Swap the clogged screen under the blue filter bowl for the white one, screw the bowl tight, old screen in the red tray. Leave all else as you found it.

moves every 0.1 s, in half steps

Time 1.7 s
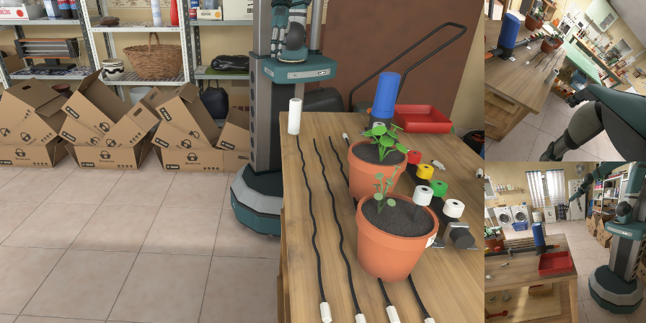C530 R533552535501600500470500404096t515488623i521606624m504606625e562472644

hold
B505500500
B518500500
B534500500
B545500500
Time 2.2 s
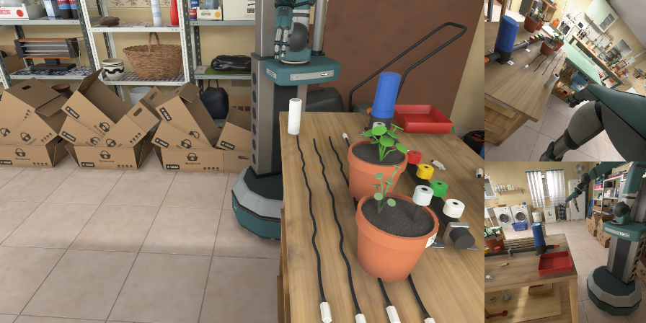C530 R536552525501600500470500404096t515488623i521606624m504606625e564472637

B549500500
B544500500
B531500500
B515500500
hold
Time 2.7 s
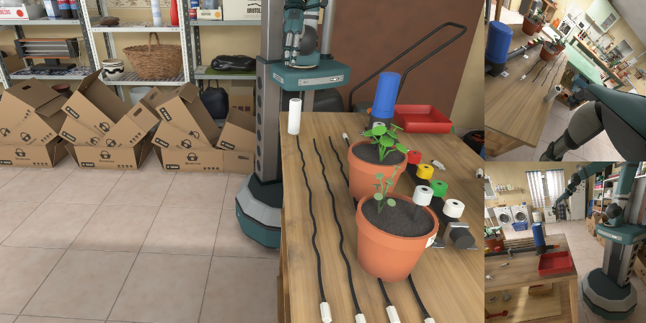C530 R541552509501600500470500404096t515488623i521606624m504606625e570472619

hold
hold
hold
R517488480502516484500t500505501i500495501m500495500
R535476459503534465500
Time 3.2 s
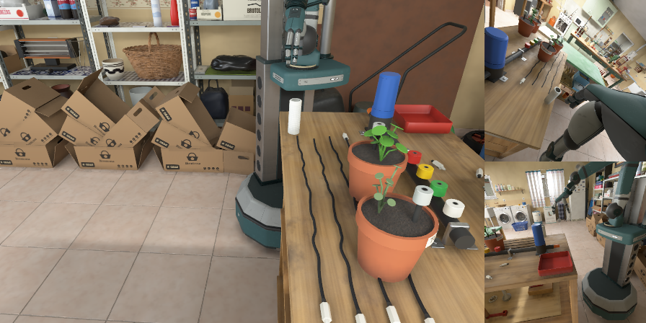C530 R544550507509600500463504407096t515490624i521603625m504604625e569472617

R552468434506554450500t500504501i500494501m500495500
R567460420509570443500t500502500i500499500m500499500
R577458417513578441500t500508501i500496501m500498500
R581460418517584446500t500502500i500499500m500497500
R585464420520590448500t500506501i500496501
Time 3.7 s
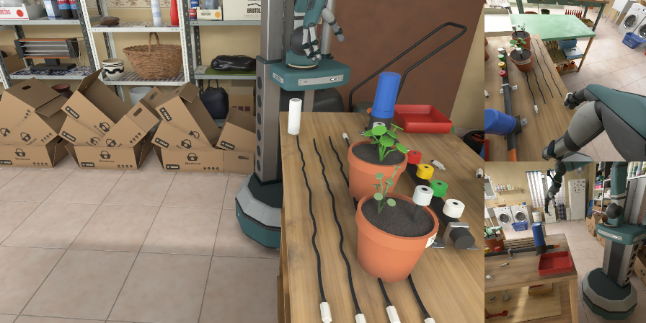C530 R564539485554583488423543453087t515497625i521598626m504599625e564470598

R587468424523594455500t500498500i500501500
R588472433525598462500
R588478443525600469500
R589484456526602477500i500500499
R585490468529600484500
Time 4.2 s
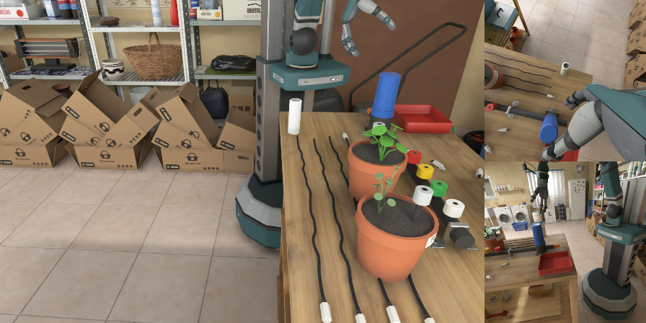C530 R587532469550574454437567539088t515495625i521598626m504598625e568475575

R573494481523586492500
R556496491517568497500
R538496498512548501500
R524498498509532501500
R511500498
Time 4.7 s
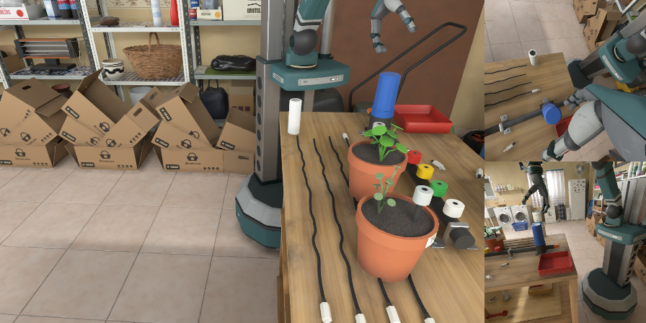C530 R598532466525580446466560573088t515495625i521598625m504598625e575481562

R503500500500504500500
hold
hold
R498520499t500503500i500497500m500497500
R498540499t500506501i500494501m500498500
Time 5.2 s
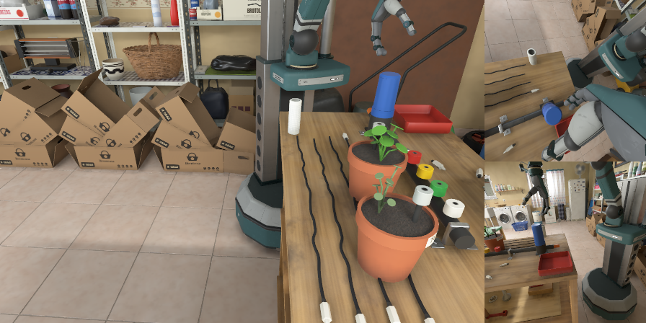C530 R597535466525580445467560573085t515497625i521596625m504597625e575481562

R501560498t500502500i500498500m500497500
R501572498t500506501i500495501m500497500
R500578500t500499499i500501500m500499500
R500578500t500504500i500497500m500498500
R500568500t500497499i500503499m500501500
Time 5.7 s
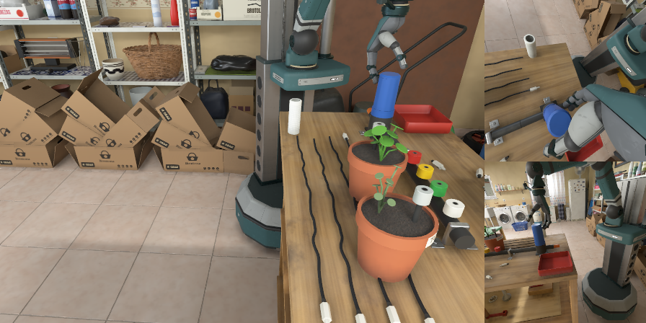C530 R598555466525580445467560573077t515501625i521592626m504594625e576482561

R500554500
R500536500i500503500
R500522500
hold
R500504500
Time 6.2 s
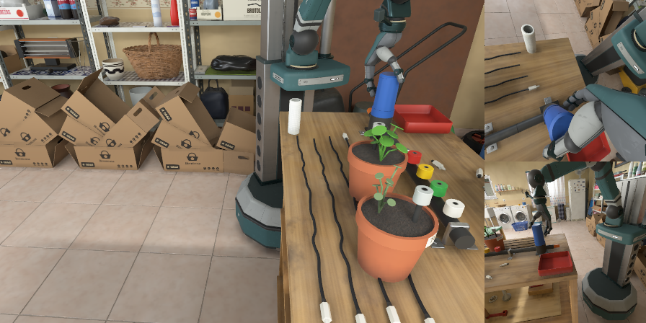C530 R598562466525580445467560573082t515498624i521595625m504595625e576483559

R500500500
hold
Rt500505500i500496500m500495500
hold
Rt500505500i500496500m500495500
Rt500499500i500496500m500495500
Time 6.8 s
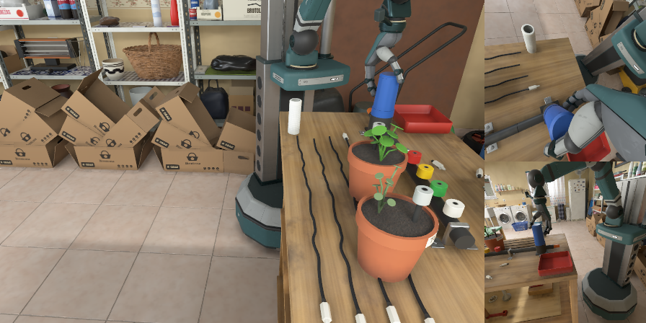C530 R598562466525580445467560573075t515501624i521591625m504590625e576483559

Ri500495500m500495500
Rm500495500
Ri500495500m500495500
Ri500495500m500495500
Rm500495500
Rt500502500i501500500m500499500
Rt500513501i500494500m500497499
Rt501525500i499487499m500493499
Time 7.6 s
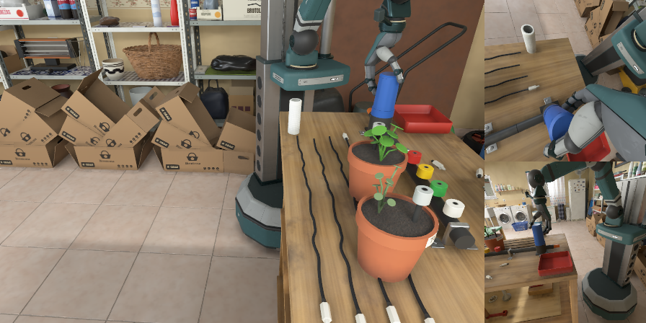C530 R598562466525580445467560573069t515500624i522584625m504584625e576483559

R500500500500498500500t502532498i499481498m500489498
R500500500500488500500
R498500499500476500500t502530497i499481497m500487497
R496500499498460499500t500529497i499480497
R492502497497442498500t497528497
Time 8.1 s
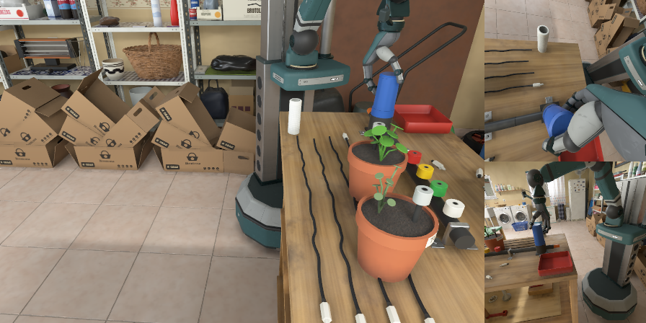C530 R598562466537581454451559564063t521505625i520583625m502582625e576483559

R492502494497418498500t494528497m502489498
R493502490497398498500t491528497
R494500488497388498500
R497502488494388498500
R501502488494388498500
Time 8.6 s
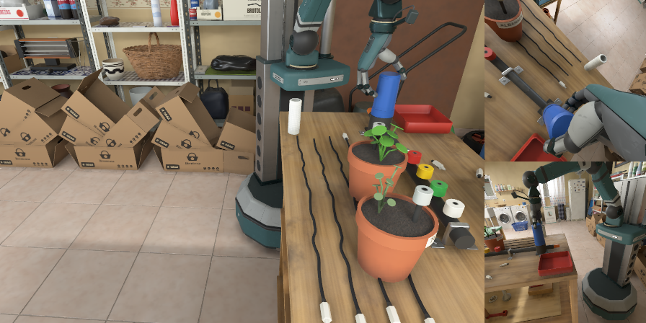C530 R597561465560580498420560506064t518504624i521582625m504583624e574486554

R504502491496388499500t493529498
R506502492497388498500
R507502493498388499500
R510502497498388499500
R511502498500388500500
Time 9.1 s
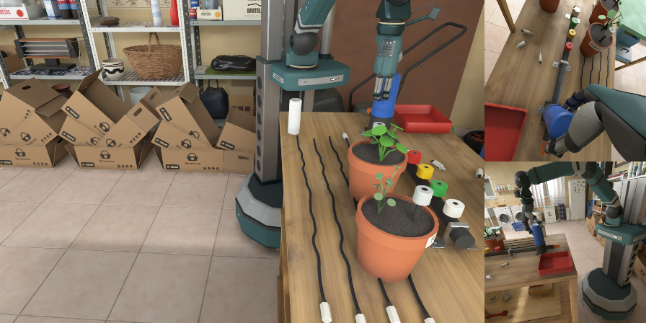C530 R598561464528580552463560429064t516504625i521582625m504584624e575492547

R512502501502388501500
R509502504502388501500
R510502507503388502500
R509502509503388502500
R506504509505388504500
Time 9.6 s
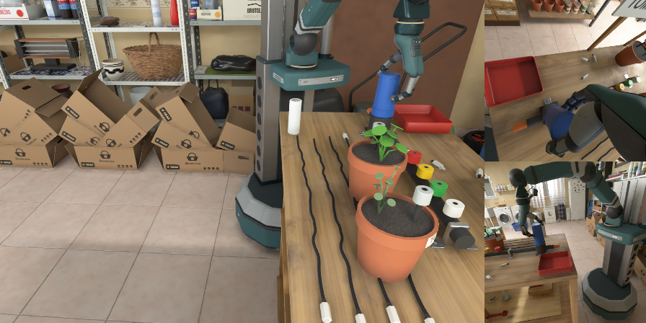C530 R599561464469581549543558431063t513505625i521583625m504584625e579496543

R505502511505388504500
R502502511505390504500
R501502513505388504500
R498504513505388504500
R496502512505390504500t499527497m501486498
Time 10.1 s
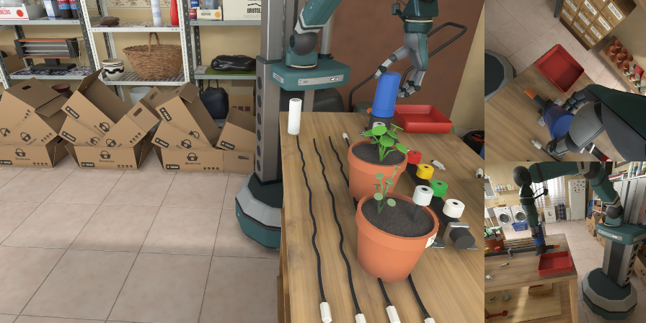C530 R600561465440580497580560500064t513505625i521583625m504584625e582493547

R495502511505388504500
R490502510503388502500
R489502509503390502500
R488502506503390502500
R486502505502388501500
